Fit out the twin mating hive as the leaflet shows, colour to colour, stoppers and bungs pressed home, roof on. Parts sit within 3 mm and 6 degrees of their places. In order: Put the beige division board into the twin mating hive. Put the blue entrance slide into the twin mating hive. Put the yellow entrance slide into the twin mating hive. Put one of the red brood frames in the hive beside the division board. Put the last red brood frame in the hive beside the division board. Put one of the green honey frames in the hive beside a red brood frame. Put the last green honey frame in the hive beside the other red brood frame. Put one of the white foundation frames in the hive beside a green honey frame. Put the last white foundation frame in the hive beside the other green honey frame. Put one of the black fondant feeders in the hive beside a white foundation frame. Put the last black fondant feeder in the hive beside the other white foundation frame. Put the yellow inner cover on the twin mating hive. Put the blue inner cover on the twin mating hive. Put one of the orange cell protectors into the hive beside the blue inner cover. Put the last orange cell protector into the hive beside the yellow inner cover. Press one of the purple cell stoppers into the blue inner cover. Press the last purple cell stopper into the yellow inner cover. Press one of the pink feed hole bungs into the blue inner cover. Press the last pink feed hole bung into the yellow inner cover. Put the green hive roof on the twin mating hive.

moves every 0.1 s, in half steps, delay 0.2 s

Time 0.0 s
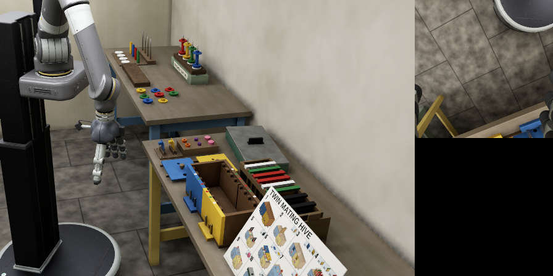C525 R427701608500600500514500599152t500408676i530590678m500590678r470590678e386552650

hold
B501500496
B505500486
B510500473
B515499460
R499500498 B519499449
B522499440
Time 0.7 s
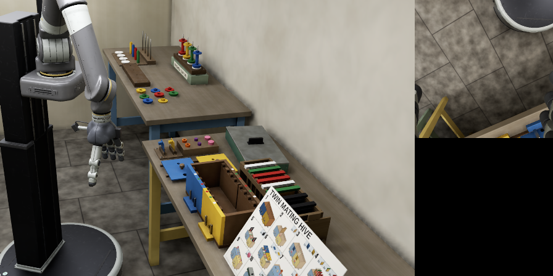C525 R424701603500600500520500598152t500408676i530590678m500590678r470590678e386552647

B525499433
B526498428
R499502498 B527498426
B527498428
B526498432
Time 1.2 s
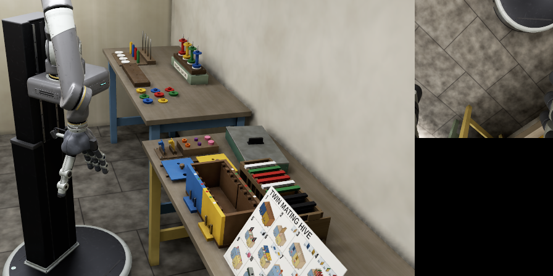C525 R408701582500600500544500590152t500408676i530590678m500590678r470590678e383552636

B523498437
B520499445
B517499455
R501498501 B513499466
B508499478
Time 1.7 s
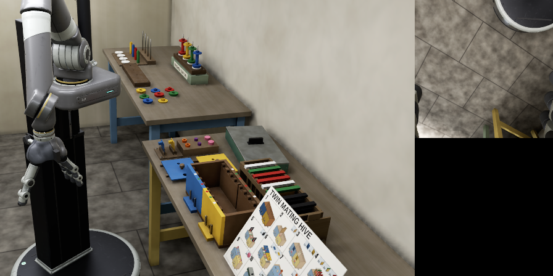C525 R389701567500600500564500577152t500408676i530590678m500590678r470590678e376552624

R501500501 B504500491
R501500501 B506500498
B515500498
B527499495
B539499493
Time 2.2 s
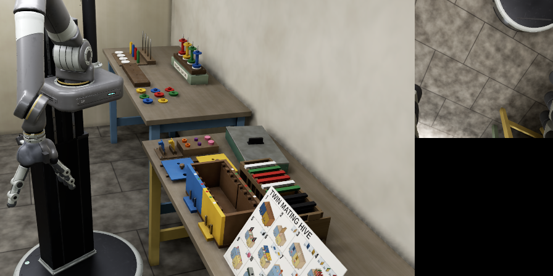C525 R385701563500600500569500573152t500408676i530590678m500590678r470590678e375552620

B548500494
B555500493
B559499489
R500500500 B563499487
B564499489
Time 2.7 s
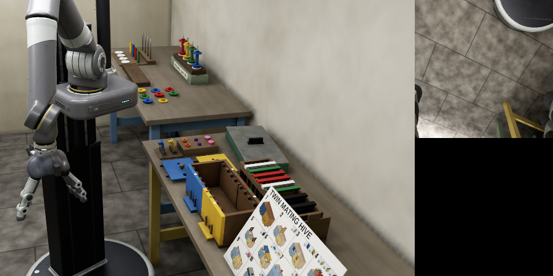C525 R399701545500600500571500571152t500408676i530590678m500590678r470590678e389552605

B563499489
B560499489
B555499491
B548500492
B538500494
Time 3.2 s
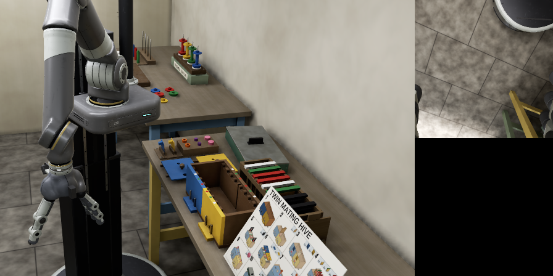C525 R418701517500600500574500567152t500408676i530590678m500590678r470590678e413552575

B528500494
B517500495
B507500499
B500500504
B499500513
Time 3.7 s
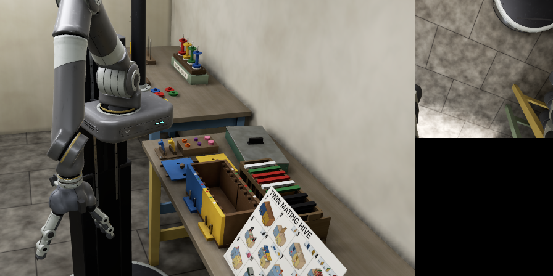C525 R425701507500600500575500566152t500408676i530590678m500590678r470590678e421552565

B500500523
R504500498 B500500534
B500500543
B500500551
B500500558
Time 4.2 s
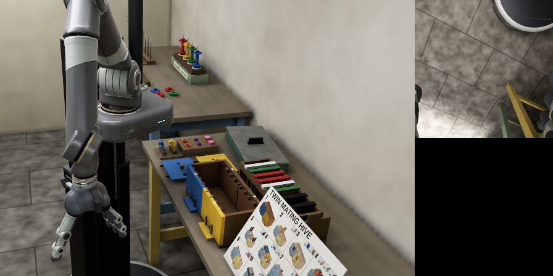C525 R437701508500600500569500572152t500408676i530590678m500590678r470590678e426552565

R503500500 B500500565
B500500570
R501500502 B500500574
B500500576
B500500578
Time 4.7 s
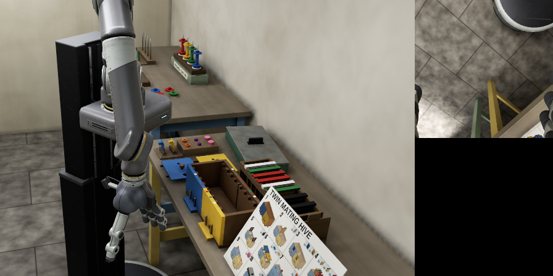C525 R468701515500600500550500587152t500408676i530590678m500590678r470590678e443552567

B500500579
B500500578
B500500575
B500500571
B501500567
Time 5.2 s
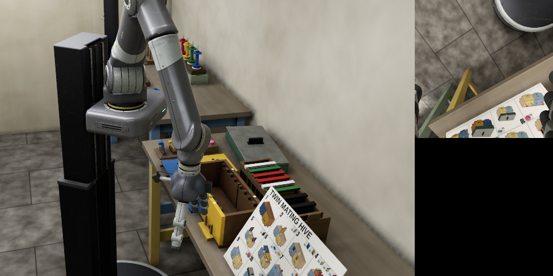C525 R502701533500600500522500598152t500408676i530590678m500590678r470590678e462552576

B501500562
B500500555
B500500547
B500500538
R498500498 B500500529
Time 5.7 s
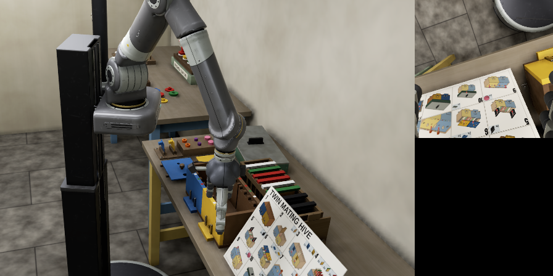C525 R524701554500600500498500600152t500408676i530590678m500590678r470590678e476552587

B500500519
B500500510
R500500498
R500500498
hold
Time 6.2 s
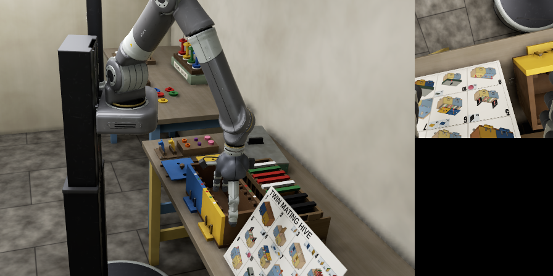C525 R530701562500600500490500599152t500408676i530590678m500590678r470590678e481552592

hold
R500478500t500505500i500495500m500495500r500495500
R502454500t500512500i500488500m500488500r500488500
R510430506i500489500m500489500r500489500
R526420512502498500500t500510499i500490499m500490499r500490499
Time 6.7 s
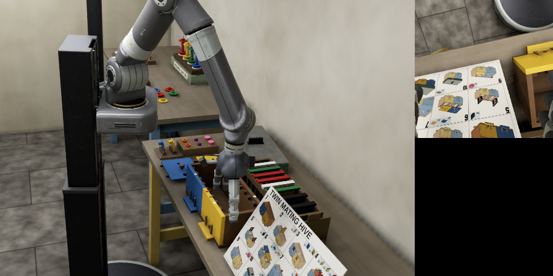C525 R531698562500600500490500599152t500411677i530587679m500587679r470587679e480551593

R558442525502494502500t500508499i500490499m500490499r500490499
R585472536504490502500t500507500i500489500m500489500r500489500
R601492542506488502500t500506500i500488500m500488500r500488500
R601500544504490502500t500507500i500488500m500488500r500488500
R599500544504490500500t500508500i500488500m500488500r500488500
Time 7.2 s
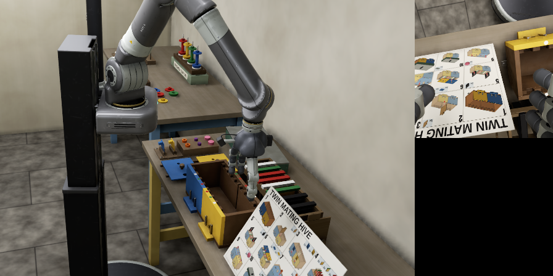C525 R545683568499600502484498599120t500425676i530568678m500568678r470568678e478547599

R601500544504488500500t500508499i500488500m500488500r500488500
R601500544504488500500t500509499i500488500m500488500r500488500
R599502542504490500500t500510500i500488500m500488500r500488500
R599500542504490498500t500510500i500488500m500488500r500488500
R597502544504490498500t500511500i500488500m500488500r500488500
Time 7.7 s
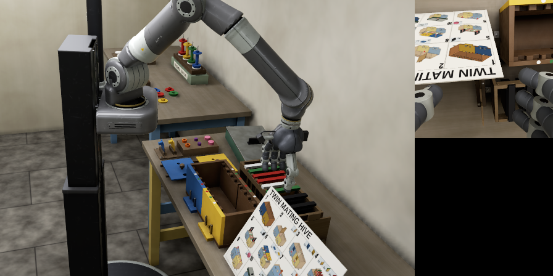C525 R573683581497600506474493596090t500436676i530550678m500550678r470550678e495557598

R595516542504490500500t500511500i500488500m500488500r500488500
R585536538504490500500t500511500i500488500m500488500r500488500
R558564525t500512500i500488500m500488500r500488500
R528580511500498498500t500512500i500488500m500488500r500488500
R510568502t500512500i500495500m500495500r500495500
